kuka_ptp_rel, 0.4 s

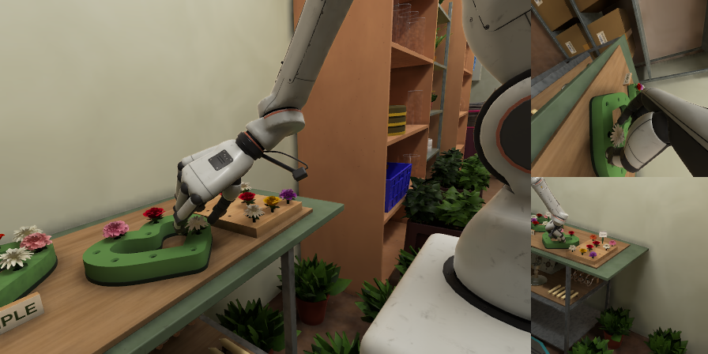R joints 10 17 128 -80 -48 11, 603 56 79, 58 -2 -81, 8 100 3, 35, tips 21 27 177, 21 105 178, 9 61 102, -14 57 87, -31 56 79. Torso joints 516. Base. Camera 92 404 318, 64 -73 -24, -76 -65 -6

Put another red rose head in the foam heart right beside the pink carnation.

PTP_REL {A1 3.73, A2 -2.14, A3 -5.59, A4 -8.77, A5 -2.57, A6 11.06}
GRIP(34.6)
SET_ring({ring_x 0.1, ring_y -0.7, ring_z 5.5})
SET_little({little_x 0.4, little_y -0.2, little_z 1.7})
